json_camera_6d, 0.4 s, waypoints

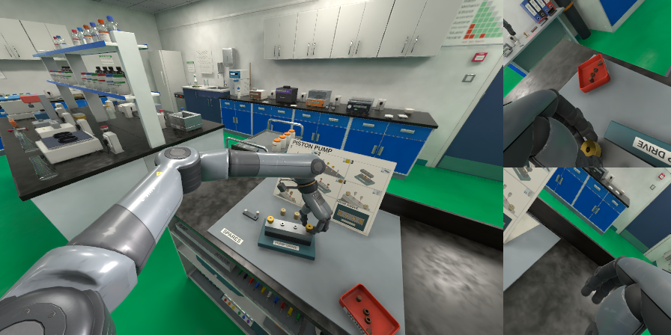R 556 233 312, -1 85 52, 59 -42 69, 56, tips 17 11 124, 27 83 125, 6 83 124, -16 83 121. L 201 204 576, -6 81 58, -67 -46 58, 15, tips 17 -27 124, 25 -59 125, 6 -58 124, -13 -42 57. Base. Camera 584, 0 -85 -52
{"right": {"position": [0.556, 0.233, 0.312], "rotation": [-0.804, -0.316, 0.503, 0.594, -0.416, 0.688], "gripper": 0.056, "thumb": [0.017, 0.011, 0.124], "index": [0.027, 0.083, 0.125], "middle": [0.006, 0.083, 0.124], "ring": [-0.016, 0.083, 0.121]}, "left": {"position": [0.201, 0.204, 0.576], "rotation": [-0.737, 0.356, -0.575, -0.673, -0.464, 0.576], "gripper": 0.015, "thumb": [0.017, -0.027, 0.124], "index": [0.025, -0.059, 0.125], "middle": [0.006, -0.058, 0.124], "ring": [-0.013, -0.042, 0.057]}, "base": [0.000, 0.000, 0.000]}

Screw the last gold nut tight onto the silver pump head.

{"right": {"position": [0.555, 0.233, 0.312], "rotation": [-0.810, -0.310, 0.498, 0.586, -0.419, 0.693], "gripper": 0.056, "thumb": [0.017, 0.011, 0.124], "index": [0.027, 0.082, 0.125], "middle": [0.006, 0.083, 0.124], "ring": [-0.016, 0.084, 0.121]}, "left": {"position": [0.198, 0.204, 0.575], "rotation": [-0.988, -0.076, 0.136, 0.155, -0.603, 0.782], "gripper": 0.001, "thumb": [0.018, -0.045, 0.118], "index": [0.024, -0.046, 0.121], "middle": [0.006, -0.052, 0.122], "ring": [-0.013, -0.041, 0.057]}, "base": [0.000, 0.000, 0.001]}
